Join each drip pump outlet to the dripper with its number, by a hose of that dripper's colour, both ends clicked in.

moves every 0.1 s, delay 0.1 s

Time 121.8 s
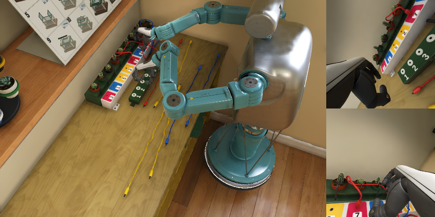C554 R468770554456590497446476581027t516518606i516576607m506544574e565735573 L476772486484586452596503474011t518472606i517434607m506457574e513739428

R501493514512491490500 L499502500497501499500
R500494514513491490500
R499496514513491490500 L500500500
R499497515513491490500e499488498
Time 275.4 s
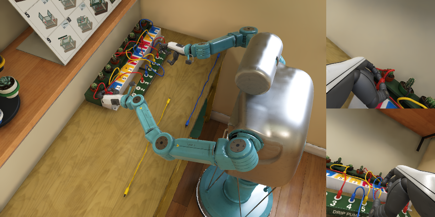C554 R503773530441581501437453562027t516518606i516576608m507544574e611754548 L430786486458534584590503544002t519466606i519443608m506454562e505760393

hold
hold
L500500499
Le502506498
L500502499
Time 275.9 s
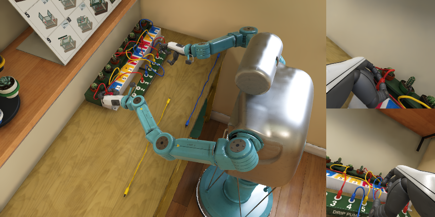C554 R503773530441581501437453562027t516518606i516576608m507544574e611754548 L430786486458534584590503544002t519466606i519443608m506454562e505761393

L500504500
L500505500500500501500
L501506500
hold
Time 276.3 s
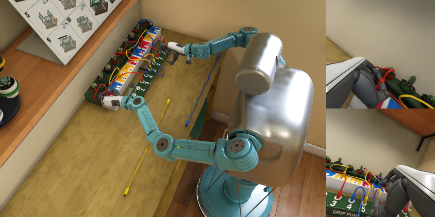C554 R503773530441581501437453562027t516518606i516576608m507544574e611754548 L430787485458534584590504544002t519466606i519443608m506454562e506763394

L500503500t500490495i502511493m500501501
Lt500488494i502512492
Lt500486492i501514490
Lt501484491i500515489
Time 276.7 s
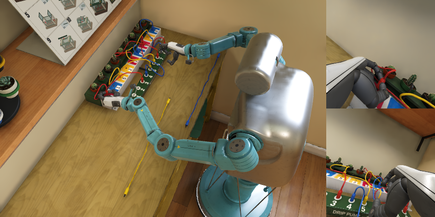C554 R503773530441581501437453562027t516518606i516576608m507544574e611754548 L430788485458534584590504544001t519466606i523444607m506455562e507764394

Lt502482490i503517487
Lt502481490i504518487
hold
hold
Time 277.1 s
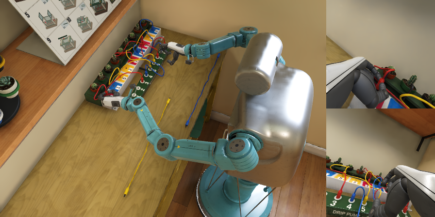C554 R503773530441581501437453562027t516518606i516576608m507544574e611754548 L430788485458534584590504544001t518466606i519443608m506455563e507763394

L501506500
L501509500
L502511500
L502511501
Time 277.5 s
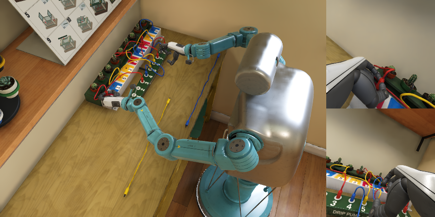C554 R503773530441581501437453562027t516518606i516576608m507544574e611754548 L430789485457534584590504544001t518465606i518443608m506455563e507764394

L502512500
L502512500
L502514500t502481489i504518488
L502515500e507508503
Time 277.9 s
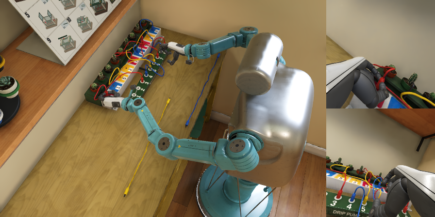C554 R503772529441581501437453562027t516518606i516576608m507544574e611754548 L430789486457533584590504544001t519465606i519443608m506455563e508764395

L502514500e508510503
L503512500e506508502
L502510500e504505500
L502508499
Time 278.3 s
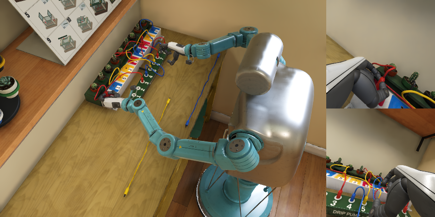C554 R503773529441581501437453562027t516518606i516576608m507544574e611754548 L430791486457533584590505544000t520464606i519443608m506455563e509766396

hold
hold
R494500496504499494500t500503500i500497500 L502504499t500486492i503514491
R488501492509498487500t501508500i501495500 L502502499t500495497i501505497
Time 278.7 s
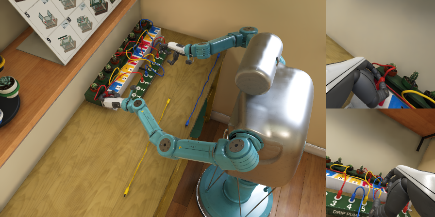C554 R503773530441581501437453562027t516518606i516576608m507544574e611754548 L430791486457534584590504544000t520464606i519443608m506455563e509766396

R485500489510497485500t501510500 L501501500t500501500i501500500
R486500489510497485500i501495500 L502500499t500502500i500499500
R487500489510497485500t500499500i500495500e465492492 L504494495t500502501i499498500
R487500489510497485500t500497500i500495500e465490491 L506486489t500502500i499498500
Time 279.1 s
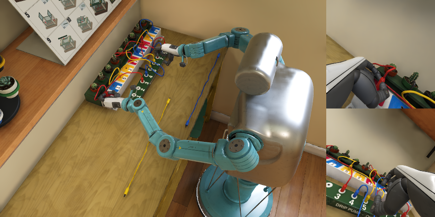C554 R498773526458590511426459554016t517526606i517571608m507544574e598754546 L430790485458534584590504544003t520466606i519441609m506455563e509766395

R487499489510497486500t500499500 L508473485t500506501i499494499m500500502
R487500489510498486500t500503500 L507465485499500500500t498510500i499489499m500501506
R486500489510498485500t500501500 L505465487493502500500t495515501i498485499m500502507e486484478
R486500489510497485500t501503499i501496499m500500499 L504471488487505500500t497510500m500501507e483476481
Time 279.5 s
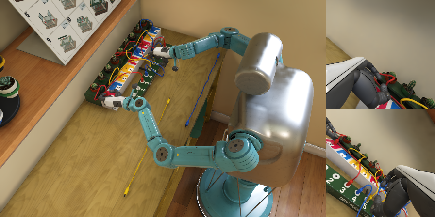C554 R493773522478595523416469545014t517525607i517566608m507544574e583750542 L433780480457535584590504544011t519472607i517435608m506456565e506767385

R486500489510497486500t500501500i500499500m499500500 L503478485483506499500t498506500m500500506e484476479
R487501489510497486500t500503499i500498499 L502484480482506499500
R487501489510497485500t500501500i500502500m500500501 L502489476482507499500
R486500489510498485500 L502493473483507500500
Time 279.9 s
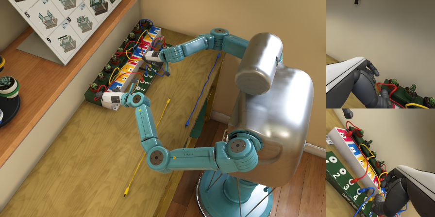C554 R488773518498593537409483538011t517528606i518564607m506544574e569746534 L435771473464553577593513535027t516482607i516424608m506457573e499757376

R486500488510498486500 L501498472483506500500m500500501
R487501489510497487500 L500501472482506499500
R492500494506498492500 L501501473482506499500e496481480
R498500498 L501501473482506499500e497481481
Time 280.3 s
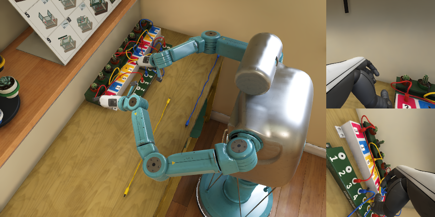C554 R482773514516585550406498533011t517529606i518566607m506544575e557741523 L436770460470571563595520522027t516482607i516423608m506457574e496750366

R501500500500500500500 L501500473482506500500e498483482
L501501473482506499500e498485483
L500501473483506499500e499486485
L501501473483506499500e500487486
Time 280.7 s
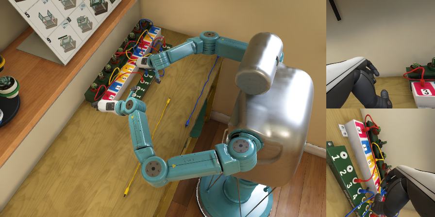C554 R482773513518584552405500533011t517528606i518566607m506544575e556740522 L436771448475586545597524507027t516482607i516423608m506457574e495743358

L501501473482506500500e500486488
L501501473482506500500
L501501473482506499500
L501501472483506499500
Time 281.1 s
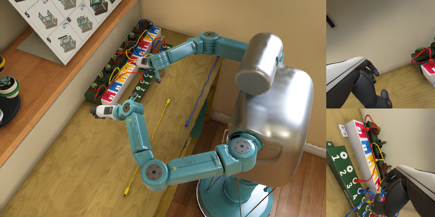C554 R482773513518584552405500533011t517528606i518566607m506544575e556740522 L437771435478595523597524492027t516482607i516423608m506457574e495737352

L501501473483506500500
L501502473482506500500
L501501474482506499500
L501501473482505499500
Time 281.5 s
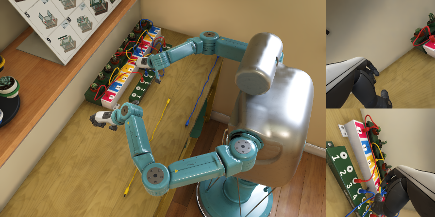C554 R482773513518584552405500533011t517528606i518566607m506544575e556740522 L437772422479598499595520477027t516482607i516423608m506457574e495733348

L501501473482505500500
L501502473483506499500
L501501474483506499500
L501502473482506500500e503491491
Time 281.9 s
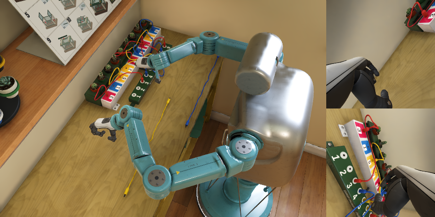C554 R482773513518584552405500533011t517528606i518566607m506544575e556740522 L437773410479595475593512465027t516482607i516423608m506457574e496731344

L501502473482506500500
L501501475484505499500
L501501485490503499500
L500500495496501500500
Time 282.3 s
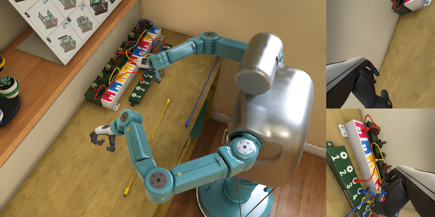C554 R482773513518584552406500533011t517528606i518566607m506544575e556740522 L437773397476585454589501455027t516482607i516423608m506457574e498728340

hold
hold
hold
B493504500
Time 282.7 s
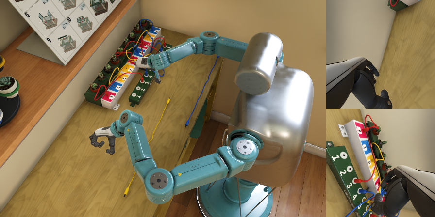C554 R482773513518584552406500533011t517528606i518566607m506544575e556740522 L437773396475584451589500454027t516482607i516423608m506457574e498728340

B480510500
B467517500
B457522499
B452525499
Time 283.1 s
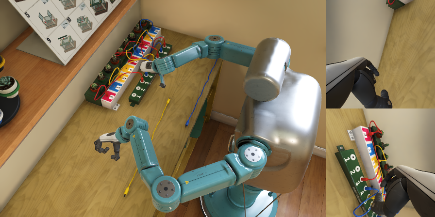C554 R489773504518584551406500533011t517529606i518566607m506544575e562740515 L445773387475584451589500454027t516482607i516423608m506457574e503728333

B452525499
B456523499
B464519500
B476513500
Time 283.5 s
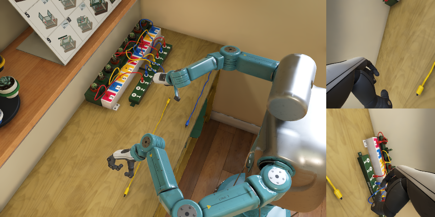C554 R505773486518584552406500533011t517528606i518566607m506544575e577740496 L459773369475584451589500454027t516482607i516423608m506457574e518728315

B490506500
hold
hold
hold
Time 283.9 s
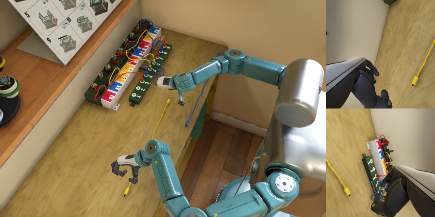C554 R507773482518584552406500533011t517528606i518566607m506544575e582740490 L462773365475584451589500454027t516482607i516423608m506457574e522728309

hold
R500500500
hold
hold
hold
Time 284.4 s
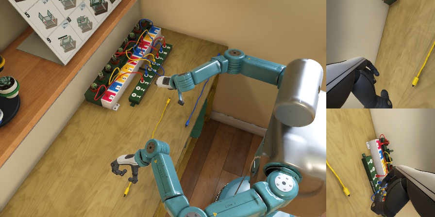C554 R507773482518584551406500533011t517528606i518566607m506544575e581740491 L462773365475584451589500454027t516482607i516423608m506457574e522728309

R501517501 L500517500500498500500t501495500i501504500
R502534502500501500500 L500535499500496500500t501490500i501510500
R502544503500502500500 L500545499500495500500t500498499i500502499
R502545503 L500546499500495500500t501493497i501507497m500500497
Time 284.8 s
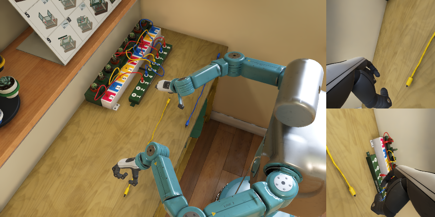C554 R508783483519584551406500534011t517528606i518566607m506544575e582744490 L462782365477584450591500458018t517476607i517429608m506457574e522731310

R502541502500501500500 L500541499500495500500t500501499i500503500m499500500e498515510
R501533501 L500533500500496501500
R501518500 L500519500t500500502i500502502m500500501
R501506500 L501507499500499500500t500497501
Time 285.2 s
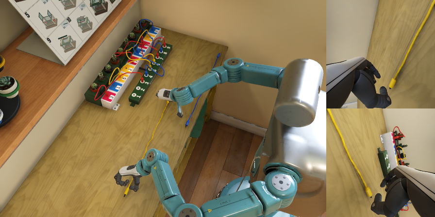C554 R508799484520584551407500536011t517528606i518566607m506544575e584753489 L462799364480584449593500464016t517476606i517432607m506457574e521738314

Lt501496500
L500499500t501493498i501508497m500500499
Lt500499500i500501500m500500501
R500500500 Lt500497499i500504498m500500499
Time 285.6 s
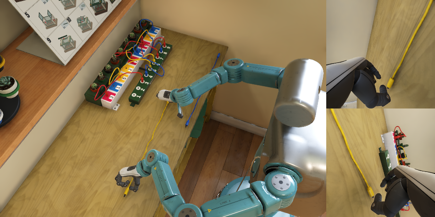C554 R509799484519584551407500535011t517528606i518566607m506544575e584753489 L462799364481584449593500464008t517470606i518437607m506457573e521739314

R500506501 L500506499500501500500t500502501i499497501m500500501
R501517503e502504499 L499517498
R501522503e502506499 L499522497500501500500
R500520502 L499519498
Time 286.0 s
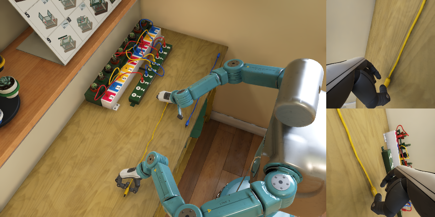C554 R509804484520584551407500535011t517528606i518566607m506544575e585754489 L462804364480584449593500464010t517471606i518435607m506457574e522740314

R500513500 L500513499500501500500
R500505500 L500505500
hold
Ri499500501 Li500499500
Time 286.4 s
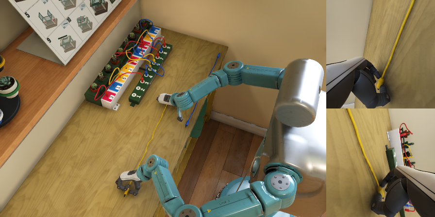C554 R509808485519584551406500535011t517529606i518565607m506544575e585756488 L462808363479584449593500463011t517472606i517435607m506457574e522743315

Rt500499501
Rt500504501i500496501 Lt500495500i500504500
hold
Rt501504500i501495500
Rt501503500i501495500 Li501504500
Ri501495500 Li501504500
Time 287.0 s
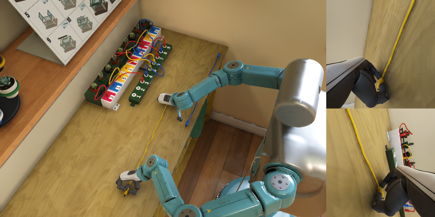C554 R509808485519584551406500535006t517532607i518562607m506544575e585756488 L462808363479584449593500463005t517467606i518438607m506457574e522743315

Ri500496501 Lt501499500i501504501
Ri500500501 Lt500498500i500504501
Rt501505497i501494497m500500498 L501503500t500501500i499500500
Rt502512493i503488493m500500497 Lt501494497i501506497m500500498
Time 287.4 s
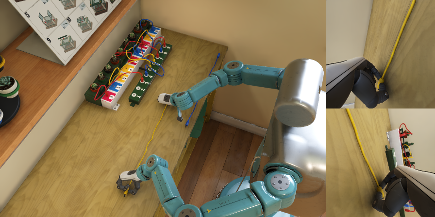C554 R509807485519584551406500535003t517533607i518559608m507544575e585756488 L462807364479584449593501463002t517466607i518441608m506457574e522743315

Rt503518489i504483489m500500497 Lt502487492i503512492m500500497
Rt502517490m500500497 Lt503481489i504517489m500500497
Rt502518490i501482489m500500497 Lt502482490m500500497
Rm500500497 Li501518490m500500497
